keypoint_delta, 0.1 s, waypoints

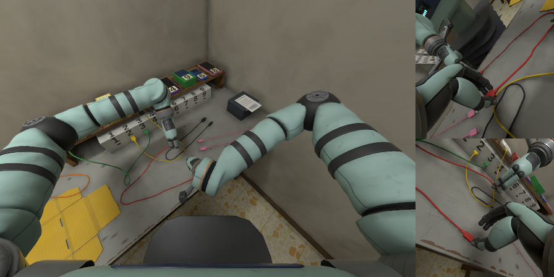R -48 489 199, 0 100 0, -45 0 90, 27, tips 12 19 105, 20 59 106, 5 59 105. L -137 464 310, 1 100 0, -46 0 89, 11, tips 13 -25 105, 20 -49 105, 6 -49 106. Base. Head 0 48. Camera 535, 0 81 59, 100 0 0

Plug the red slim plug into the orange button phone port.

R497511497502500503502500503t500500500 L499500499505500491495500510t503476491i498510496m499511495 B500500500 E500498
